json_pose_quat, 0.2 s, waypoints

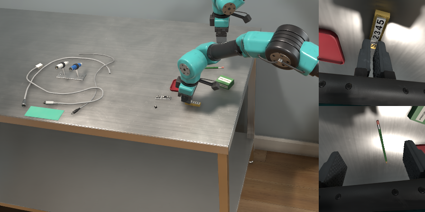R 657 -290 998, 0 0 -100, 0 100 0, 94. L 779 -41 878, 17 -15 -97, 20 97 -11, 9. Camera 504 1514 2192, 18 -74 -65, -98 -16 -10
{"right": {"position": [0.657, -0.290, 0.998], "rotation": [0.000, 0.000, -1.000, 0.000], "gripper": 0.094}, "left": {"position": [0.779, -0.041, 0.878], "rotation": [0.093, 0.095, 0.989, -0.065], "gripper": 0.009}}

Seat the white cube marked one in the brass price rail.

{"left": {"position": [0.778, -0.039, 0.876], "rotation": [0.093, 0.097, 0.990, -0.050], "gripper": 0.007}}
